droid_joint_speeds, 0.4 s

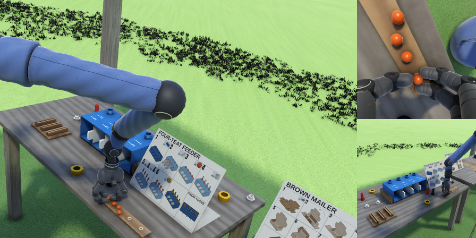R joints 75 75 -122 115 -48 -21 0, 450 -513 13, 0 1 -100, -55 84 0, 6, tips 0 -17 158, 15 15 159, -15 9 159. Torso joints 885. Base. Camera -798 -1081 1093, 88 22 -43, 31 -94 14

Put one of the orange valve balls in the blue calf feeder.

[0.07, 0.07, 0.06, 0.10, -0.14, 0.01, 0.05, 1.00, 0.000, 0.000, 0.000, 0.000, 0.000, 0.000, 0.000, 0.000, 0.000, 0.001, 0.000, 0.000, 0.000]
